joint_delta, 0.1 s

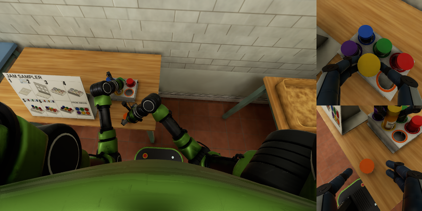R joints -47 0 114 45 -89 77, 339 187 123, 30 46 -84, 84 -54 0, 76, tips 0 -47 145, 12 46 147, -12 46 147. L joints 12 -8 120 27 -73 99, 527 299 104, 43 31 -85, 54 -84 -3, 39, tips 0 28 144, 12 -28 146, -12 -29 146. Torso joints 619. Base. Camera 92 4 821, 41 2 -91, 6 -100 0

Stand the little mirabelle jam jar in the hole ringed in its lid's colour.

R500500500500500500501t500500500i500500500m500500500 L501497491502510493486t500480493i500516496m500518495
